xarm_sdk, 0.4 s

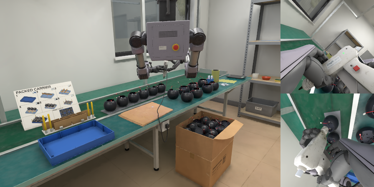R 524 -30 316, -6 98 20, -1 20 -98, 73, tips 15 2 124, 24 91 125, 5 91 125, -15 90 122, -36 87 110. L 586 -30 264, -25 -96 -11, -96 26 -8, 39, tips 15 -17 125, 23 -71 125, 5 -71 126, -12 -66 122, -32 -65 109. Base. Camera -1393 106 605, 95 7 -29, 6 -100 -4
right.set_servo_cartesian([523.7, -30.2, 315.8, -78.7, 0.0, 3.5])
right.set_gripper_position(648)
right.move_thumb(15.0, 2.5, 124.1)
right.move_index(24.5, 90.6, 125.4)
right.move_middle(5.0, 90.7, 125.0)
right.move_ring(-14.7, 90.5, 122.1)
right.move_little(-36.4, 86.6, 109.8)
left.set_servo_cartesian([586.3, -29.6, 263.7, -144.4, -82.1, -140.4])
left.set_gripper_position(342)
left.move_thumb(15.4, -17.3, 124.6)
left.move_index(22.6, -71.1, 125.4)
left.move_middle(5.0, -70.8, 125.5)
left.move_ring(-12.5, -66.3, 121.8)
left.move_little(-31.8, -64.6, 108.6)
base.move(0.0, 0.0, 0.0)

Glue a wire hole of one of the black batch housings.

right.set_servo_cartesian([523.8, -30.0, 315.6, -78.7, -0.1, 3.5])
right.set_gripper_position(645)
right.move_thumb(14.7, 2.2, 123.9)
right.move_index(24.9, 90.8, 125.4)
right.move_middle(5.0, 91.2, 125.1)
right.move_ring(-14.6, 90.7, 122.1)
right.move_little(-36.7, 90.2, 108.2)
left.set_servo_cartesian([586.9, -29.4, 264.0, -146.0, -82.3, -138.9])
left.set_gripper_position(209)
left.move_thumb(21.5, -59.3, 109.7)
left.move_index(21.6, -48.4, 118.2)
left.move_middle(5.0, -59.7, 122.5)
left.move_ring(-14.6, -62.0, 120.8)
left.move_little(-33.8, -62.3, 108.4)
base.move(-14.0, 6.8, 1.2)
